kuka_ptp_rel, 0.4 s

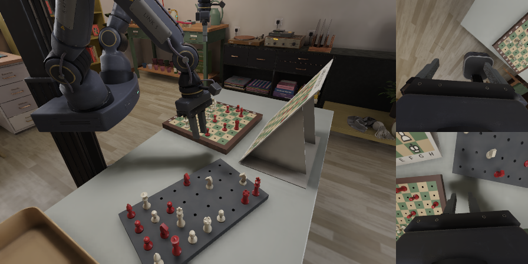R joints -2 32 -20 104 -23 33 40, 480 -333 114, 15 -10 -98, -59 -80 0, 27. L joints 1 24 -3 79 -19 76 0, 504 309 289, 0 0 -100, 0 -100 0, 110. Torso joints 507. Base. Camera 492 -877 468, -3 84 -55, 100 2 -2

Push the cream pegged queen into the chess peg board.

R: PTP_REL {A1 13.17, A2 -6.85, A3 1.11, A4 3.74, A5 1.59, A6 -2.43, A7 -14.41}
